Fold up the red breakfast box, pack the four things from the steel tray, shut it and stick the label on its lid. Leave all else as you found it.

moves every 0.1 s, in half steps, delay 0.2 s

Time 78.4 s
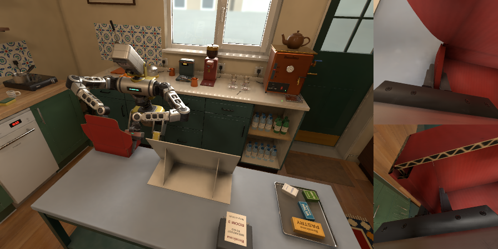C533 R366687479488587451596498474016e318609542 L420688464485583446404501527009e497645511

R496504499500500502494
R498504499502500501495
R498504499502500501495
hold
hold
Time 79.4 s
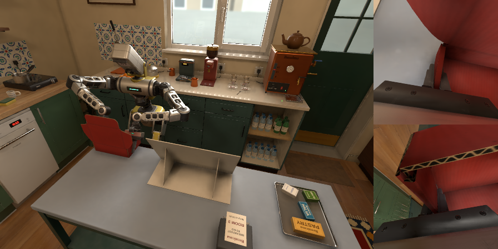C533 R365687479484584448597502475010e319609541 L420688464486583446404501527009e497645511

hold
R489536499
hold
R489536499503504512507
R489544499
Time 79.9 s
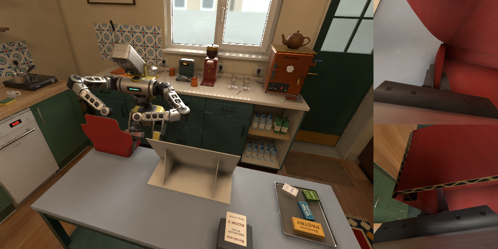C533 R365687478481581444597505475010e320609540 L420688464486583446404501527009e497645511

R489552499
R491556498502504510507
R491562498
R489562499
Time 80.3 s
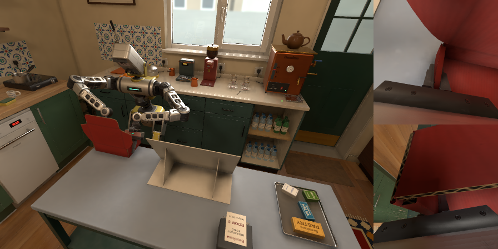C533 R365688479481581444597506476012e321609540 L420688464486583446404501527009e497646511

hold
R489560497
R499504494500500500500 L499506494502500500500
hold
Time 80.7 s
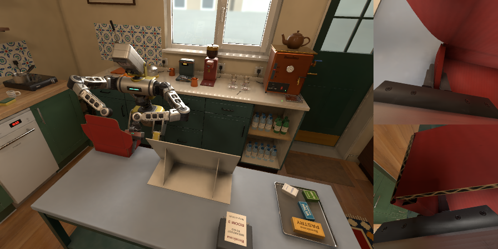C533 R365689479481582446597506476012e321609540 L420688464486583446404501527009e497646511

hold
R500506498
R500506498497500505507
R500510498495500505510
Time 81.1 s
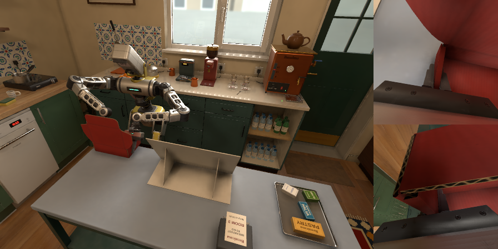C533 R365689478483583447597505476011e320609540 L420688463486583446404501527009e497646511

R497514497493502506504
R497524497493504504500
R498538499
R498548500
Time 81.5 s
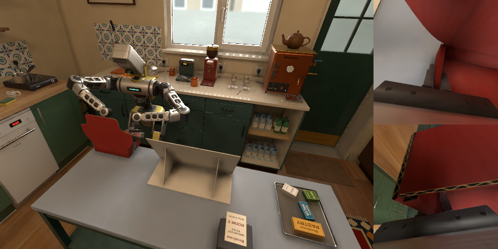C533 R365688478481582445597506476015e321609540 L420688463486583446404501527009e497645511

R498554500
R498556499497502505500
hold
hold
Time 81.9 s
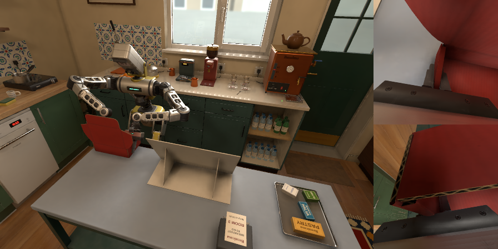C533 R365689478482582445597504475015e320610540 L420688463486583446404501526009e497645511

R495552497
hold
hold
R495524497492502508515
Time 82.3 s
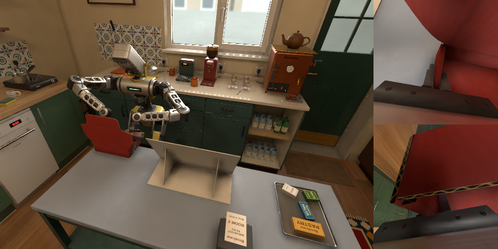C533 R365689478483583446597504475015e320610540 L420688463486583446404501526009e497646511

R495494497494502508500
R498456500502502500500
R503414505514502488500
R509388520521502486500
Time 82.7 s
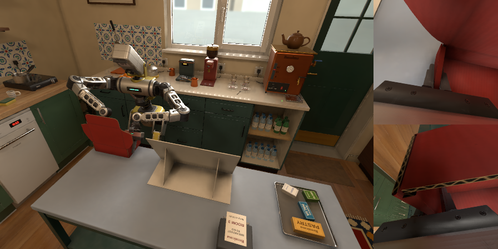C533 R365688479482584448597505475030e320609540 L420688463486583446404501527009e497646511

R512390532523500492500
R508432523516498496500
R502478508
R500500500
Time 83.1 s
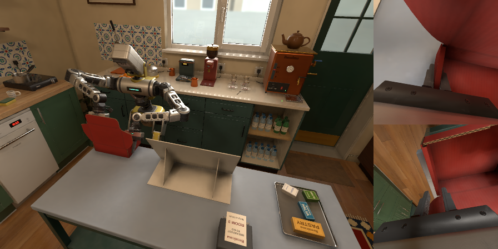C533 R367665483489592462597501475030e317600546 L420688463486583446404501527009e497645511

hold
R499500502500508498506 L502506500500498500500
R486490520499540486500 L511502493500490500500
R474480537500574473506e480480528 L521500486500478500500
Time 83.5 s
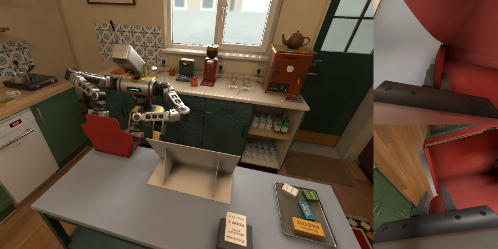C533 R367664484489592463597501475032e317599547 L420688463486583446404501527009e497645511

R470476547499590469500 L525500484500474498500
R471476548498594467505 L523500486500474500500
R473478548498594467500 L521500486500474500500
R475478547499594469504e475482539 L519500487500472498500
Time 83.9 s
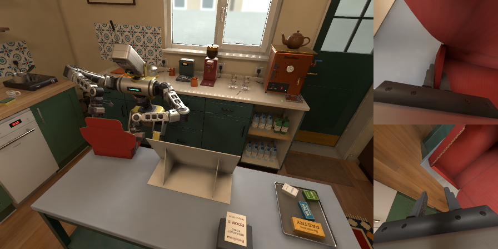C533 R361660492488594468568484428047e313595552 L424688461494583445401501512009e497645511

R475482549497596472500e477480541 L517500487500474498500
R475486549496596474500e477484541 L517502487500476500500
R477490549496596474500e479488540 L512502491500480500500
R480492550494596477504e481488542 L509502494500486498521
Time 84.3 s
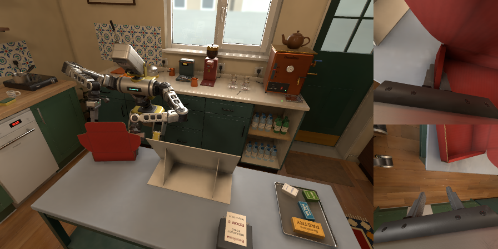C533 R356655503490596474499474404051e307592561 L428688458505583444400501492009e494646510

R480494550495596479500e483488541
R481494550495598479500e483490541 L500494502502498500500
R481494550495598479500e482490544 L497450511513498503500
R480494550495596479503e482492546 L496402524522496507500
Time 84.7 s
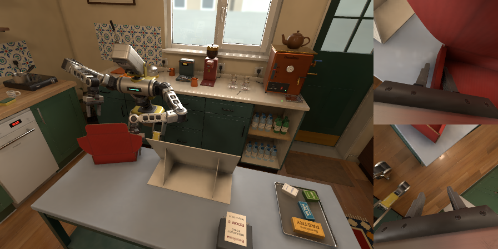C533 R351653514489597477432476431055e302589570 L430688457510583445401501484030e493646509

R480494552495596479500e483496547 L497386546526482514500
R482496552495598479500e480504546 L502396565526466520506e501440496
R481496550495598479500e473520542 L508416589521452526500e522424507
R482494546495590481500e470528536 L516436607520442530500e545422522
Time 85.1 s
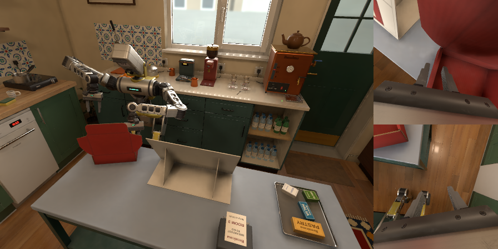C533 R347652525490598481401489496058e298588581 L429668464507591460403496474034e492638507

R489496530497556488500e481520521 L523456620522450532500e562448536
R496500509499520496503 L531468624525464533500e573480546
R502502500 L533474626525474533500e577500553
L531478616522478530500e572504556
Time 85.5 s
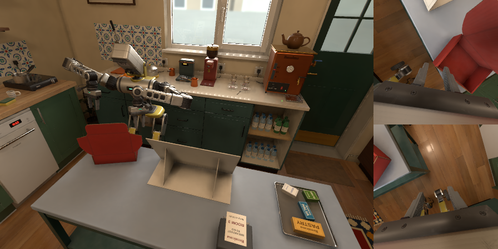C533 R344651533492598482412501547058e293592589 L433655488497597476421483441036e500624511

L518486572515488519500
L506498525506496507500
L499502502
hold
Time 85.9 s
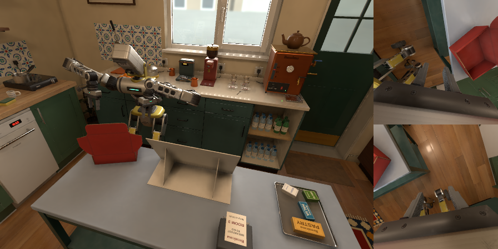C533 R344651533492598482412501547061e293593589 L438651507482597486433478429036e514624522

hold
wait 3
R499498502 L500500502
hold
hold
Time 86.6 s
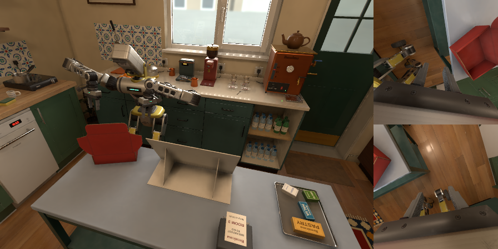C533 R344651533492598482412501547061e293593589 L438651507482597486433478429036e514624522

hold
hold
R500492500e501488498 L500492500e500492500
R500478500e501474498 L500480500e500478500
R500466500e501462498 L500466500e500464500
